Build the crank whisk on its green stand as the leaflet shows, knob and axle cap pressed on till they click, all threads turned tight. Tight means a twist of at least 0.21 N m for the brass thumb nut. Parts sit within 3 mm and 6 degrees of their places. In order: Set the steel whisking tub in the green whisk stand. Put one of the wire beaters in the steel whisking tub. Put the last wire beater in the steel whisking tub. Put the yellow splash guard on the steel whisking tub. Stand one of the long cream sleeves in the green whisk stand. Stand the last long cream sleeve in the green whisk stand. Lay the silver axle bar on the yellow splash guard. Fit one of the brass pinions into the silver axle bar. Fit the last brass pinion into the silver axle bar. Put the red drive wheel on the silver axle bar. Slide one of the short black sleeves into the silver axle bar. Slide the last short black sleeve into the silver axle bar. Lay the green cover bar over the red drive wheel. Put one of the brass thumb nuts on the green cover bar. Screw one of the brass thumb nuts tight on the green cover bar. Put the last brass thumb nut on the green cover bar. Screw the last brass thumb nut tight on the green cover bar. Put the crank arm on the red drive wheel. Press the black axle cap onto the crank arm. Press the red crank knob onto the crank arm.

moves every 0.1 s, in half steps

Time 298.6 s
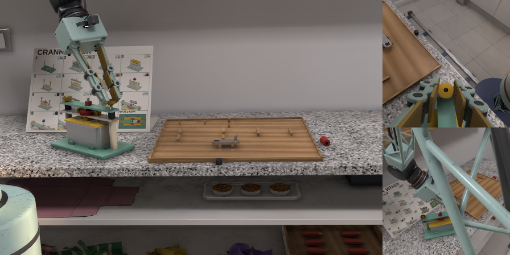C516 R440581623540580456424502435027e389425585

R500514500
R500512500
hold
hold
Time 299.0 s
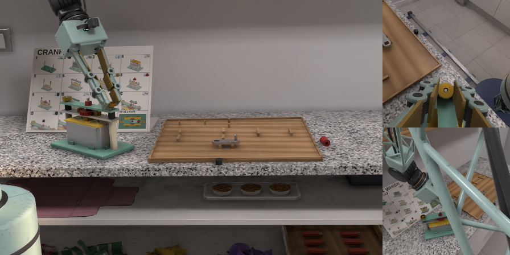C516 R440583623541580455424502435027e389425587

R500502500500500500517
hold
hold
hold
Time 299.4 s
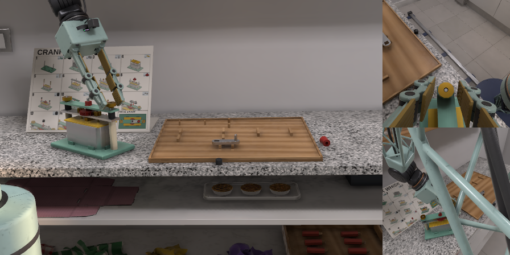C516 R440583623541580455424502435044e389426587

hold
hold
R500498500507500505500
R501494497516500512500
R503492496522500520500
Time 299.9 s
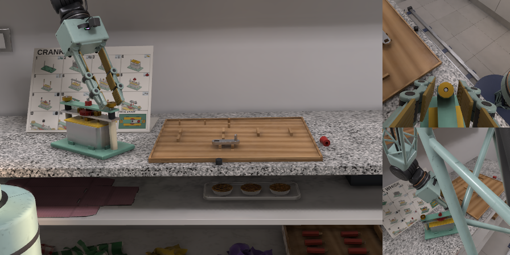C516 R440583623539582458424502435044e390423582

R502496499528500526500
R502500499529500528500
R502500495531500527500
R502500499531500527500
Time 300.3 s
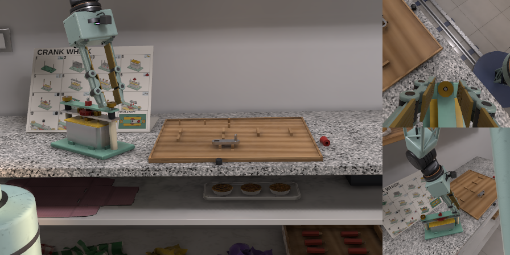C516 R440583623521595477424501435044e393417566

R503500496531500527500
R502504499530500525500
R502508499526500522500
R502508499518500515500
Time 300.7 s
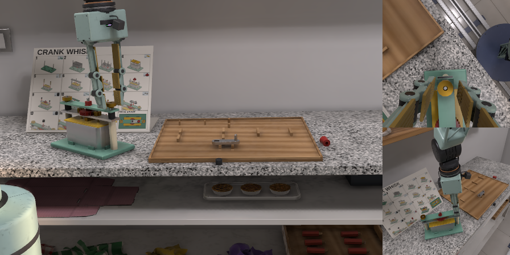C516 R440584622503600497424500435044e396414554

R502504499508502507500
hold
R500500500500500500500
hold
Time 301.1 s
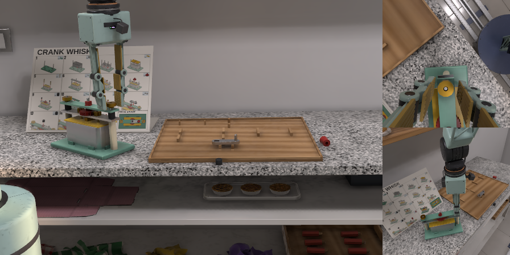C516 R441584622500600501424500435044e397414553

hold
R500500500500500500493
hold
hold
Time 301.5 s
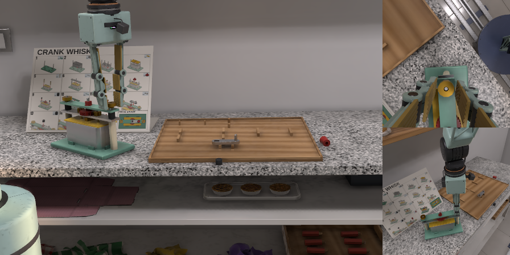C516 R441584622500600500424500435037e397414553

hold
R500500500500482500500
R500500500500450500500
R500500500500428500500
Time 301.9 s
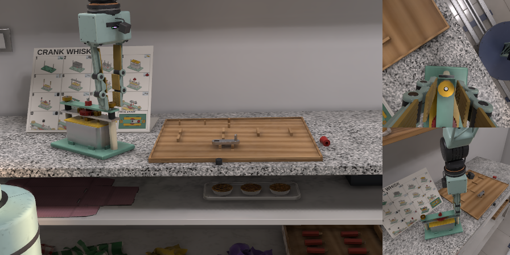C516 R441584622500600500436500423037e397414553

R500500500500420500500
R500500500500420500500
R500500500500422500500
R500500500500422500500
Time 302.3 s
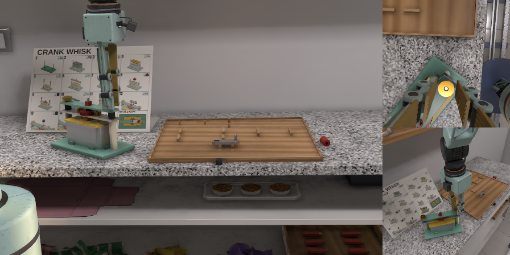C516 R441584622500600500491500400037e397414553

R500500500500420500500
R500500500500420500500
R500500500500422500500
R500500500500422500500
